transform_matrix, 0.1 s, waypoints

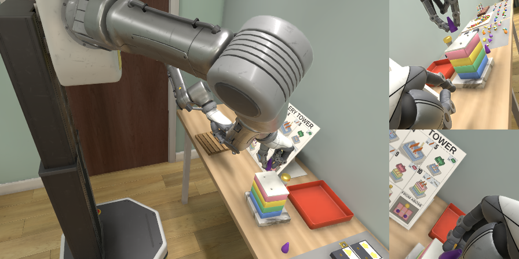R 536 -365 1003, 0 0 -100, 100 0 0, 12, tips 16 34 134, 26 62 135, 7 62 135, -11 47 60. L 474 -142 909, -2 -24 -97, -59 78 -19, 0, tips 27 -85 102, 31 -119 131, 5 -44 71, -11 -41 63. Base. Camera 82 -842 1550, 30 76 -58, 94 -33 6
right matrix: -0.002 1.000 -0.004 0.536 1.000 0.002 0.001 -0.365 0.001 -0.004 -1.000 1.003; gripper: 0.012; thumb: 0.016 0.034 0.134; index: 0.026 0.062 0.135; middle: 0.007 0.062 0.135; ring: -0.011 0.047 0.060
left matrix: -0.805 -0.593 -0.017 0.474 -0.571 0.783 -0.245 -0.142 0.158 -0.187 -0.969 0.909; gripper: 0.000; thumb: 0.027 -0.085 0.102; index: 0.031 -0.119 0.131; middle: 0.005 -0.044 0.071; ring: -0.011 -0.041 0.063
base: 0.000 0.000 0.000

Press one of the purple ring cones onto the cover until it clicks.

right matrix: -0.018 1.000 -0.005 0.536 1.000 0.018 0.001 -0.366 0.001 -0.005 -1.000 0.987; gripper: 0.000; thumb: 0.016 0.042 0.132; index: 0.025 0.057 0.134; middle: 0.007 0.058 0.133
left matrix: -0.796 -0.604 -0.015 0.474 -0.583 0.774 -0.246 -0.142 0.160 -0.187 -0.969 0.908; thumb: 0.027 -0.086 0.103; index: 0.031 -0.118 0.132; middle: 0.006 -0.043 0.070
